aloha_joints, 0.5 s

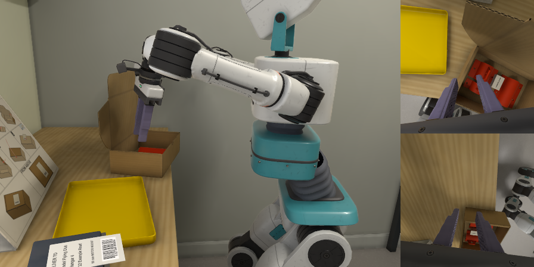R joints 103 41 -92 56 -64 95 -72, 578 -278 968, 0 37 -93, -100 0 1, 38. L joints 110 30 -97 102 -83 83 -73, 482 89 938, 21 -6 -98, 56 -81 16, 42. Torso joints 270. Base. Camera 181 967 1201, 12 -96 -27, -99 -14 3
[1.921, 0.529, -1.695, 1.785, -1.445, 1.442, -1.280, 0.33, 1.801, 0.720, -1.609, 0.974, -1.119, 1.658, -1.254, 0.29, 0.270, 0.000, 0.000, 0.000]

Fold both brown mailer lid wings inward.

[1.891, 0.735, -1.668, 1.585, -1.244, 1.503, -1.177, 0.33, 1.801, 0.719, -1.609, 0.973, -1.119, 1.659, -1.254, 0.29, 0.269, 0.000, 0.000, 0.000]
